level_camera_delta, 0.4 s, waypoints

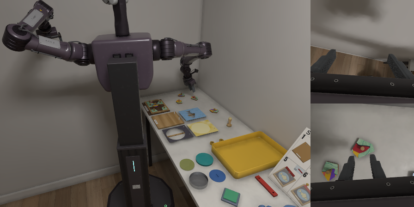R 281 754 1582, 33 93 18, 48 0 -88, 32. L -674 290 1343, -19 83 53, 90 -8 44, 110. Base. Camera 1668, -2 48 88, 100 4 0

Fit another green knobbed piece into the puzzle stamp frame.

R524567512499500500500 L500500500 B500500500
